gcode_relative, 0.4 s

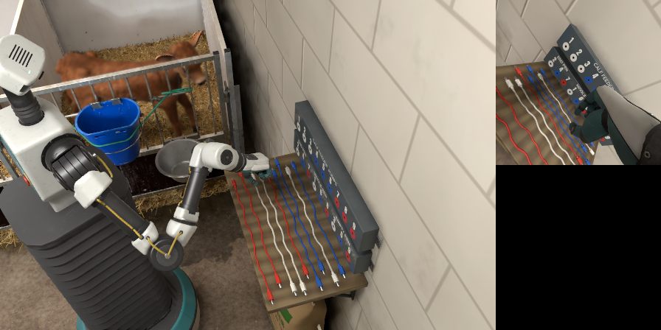R 467 -397 235, 10 -16 -98, 99 -8 11, 7, tips 15 30 124, 16 61 125, 6 43 74, -10 40 66, -22 39 60. Base. Camera -127 -1137 1350, 40 54 -74, 76 -64 -5

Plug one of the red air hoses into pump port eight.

G91 G1 X1.4 Y-41.5 Z-75.3 A-5.9 B5.6 C-11.4 S10.3
M100 (middle) 0.0 0.1 1.2
M100 (ring) 0.0 -1.2 -0.1
